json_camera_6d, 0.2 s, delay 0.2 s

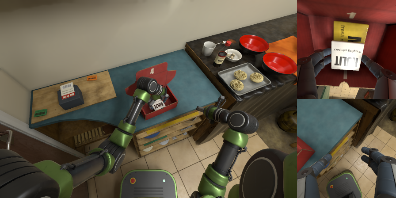R 313 70 721, 21 5 98, 92 33 -21, 73, tips 0 -46 146, 12 44 147, -12 44 146. L 57 30 853, 0 54 84, 90 -36 23, 71, tips 0 44 144, 12 -43 146, -12 -43 145. Base. Head 0 57. Camera 778, 0 -54 -84
{"right": {"position": [0.313, 0.070, 0.721], "rotation": [0.332, -0.943, -0.026, 0.920, 0.329, -0.213], "gripper": 0.073, "thumb": [0.000, -0.046, 0.146], "index": [0.012, 0.044, 0.147], "middle": [-0.012, 0.044, 0.146]}, "left": {"position": [0.057, 0.030, 0.853], "rotation": [-0.431, -0.759, 0.488, 0.902, -0.364, 0.231], "gripper": 0.071, "thumb": [0.000, 0.044, 0.144], "index": [0.012, -0.043, 0.146], "middle": [-0.012, -0.043, 0.145]}, "base": [0.000, 0.000, 0.000], "head": [-0.001, 1.000]}

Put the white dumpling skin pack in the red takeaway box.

{"right": {"position": [0.313, 0.070, 0.721], "rotation": [0.331, -0.943, -0.026, 0.920, 0.329, -0.214], "gripper": 0.074, "thumb": [0.000, -0.046, 0.145], "index": [0.012, 0.045, 0.147], "middle": [-0.012, 0.045, 0.146]}, "left": {"position": [0.057, 0.035, 0.862], "rotation": [-0.431, -0.759, 0.489, 0.902, -0.363, 0.231], "gripper": 0.056, "thumb": [0.000, 0.037, 0.144], "index": [0.012, -0.037, 0.145], "middle": [-0.012, -0.037, 0.144]}, "base": [0.000, 0.000, 0.000], "head": [-0.001, 1.000]}
